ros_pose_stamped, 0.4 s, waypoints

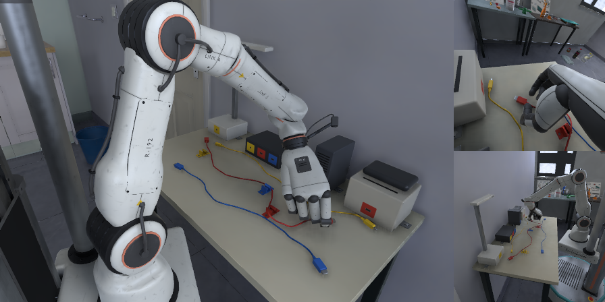R 531 47 21, 29 -6 -95, -32 -95 -4, 12, tips 24 43 155, 25 91 156, 9 62 105, -14 57 94, -30 56 84. Base. Camera 117 -435 530, 26 84 -48, 96 -29 2
pose: {position: {x: 0.5312, y: 0.0471, z: 0.0205}, orientation: {x: 0.975, y: -0.163, z: 0.152, w: 0.004}}
gripper: {position: 0.0121}
thumb: {thumb_x: 0.0244, thumb_y: 0.0427, thumb_z: 0.1547}
index: {index_x: 0.0246, index_y: 0.0905, index_z: 0.1562}
middle: {middle_x: 0.0088, middle_y: 0.0615, middle_z: 0.1052}
ring: {ring_x: -0.0140, ring_y: 0.0572, ring_z: 0.0936}
little: {little_x: -0.0302, little_y: 0.0557, little_z: 0.0843}
base: {forward: 0.0000, left: 0.0000, turn_left: 0.000}

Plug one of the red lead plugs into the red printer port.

pose: {position: {x: 0.5443, y: 0.0449, z: -0.0001}, orientation: {x: 0.975, y: -0.160, z: 0.156, w: 0.002}}
gripper: {position: 0.0117}
thumb: {thumb_x: 0.0245, thumb_y: 0.0431, thumb_z: 0.1548}
index: {index_x: 0.0248, index_y: 0.0900, index_z: 0.1563}
middle: {middle_x: 0.0089, middle_y: 0.0619, middle_z: 0.1054}
ring: {ring_x: -0.0140, ring_y: 0.0572, ring_z: 0.0938}
little: {little_x: -0.0298, little_y: 0.0557, little_z: 0.0843}
base: {forward: -0.0001, left: -0.0001, turn_left: 0.000}
